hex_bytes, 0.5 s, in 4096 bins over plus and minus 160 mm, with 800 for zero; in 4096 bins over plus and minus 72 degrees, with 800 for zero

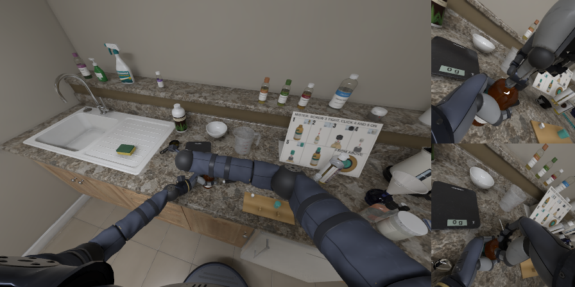R -38 560 392, 3 100 4, 62 -5 78, 22, tips 17 28 124, 23 57 122, 6 73 125, -10 43 56, -22 42 51. L -2 639 392, 95 31 -2, -3 0 -100, 17, tips 16 -23 123, 22 -57 124, 4 -52 125, -12 -62 120, -27 -74 109. Base. Head 8 45. Camera 1616, 0 71 71, 100 0 0

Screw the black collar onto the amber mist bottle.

7FB7FD7FA7FE81561977D7F179F80D8038BD81680C82D80A8057D886D8097E8842800800800800800800FA9800800800800800800800800800800800800800800800800800800800800
